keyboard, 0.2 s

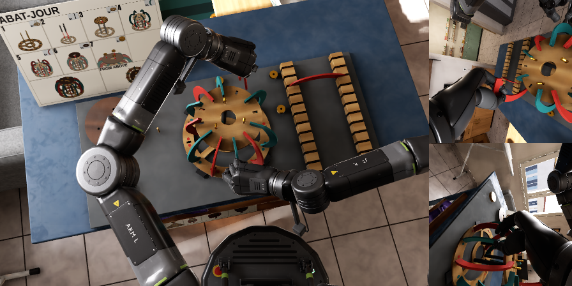R 56 1000 201, -19 82 54, -98 -10 -19, 14, tips 15 32 125, 24 61 126, 6 62 126, -10 40 65, -21 39 59. L 53 896 439, 15 90 40, -92 -2 39, 0, tips 15 -41 123, 24 -51 125, 6 -53 125, -10 -43 56, -22 -42 51. Base. Camera 1165, -1 96 27, 100 1 0

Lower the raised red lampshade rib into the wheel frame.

R> d23 r24 w1 k4 e3 j1 z6 thumb 0 -2 0 index 0 1 0 middle 0 1 0 ring 0 0 1 L> d12 r2 s3 i5 e5 l1
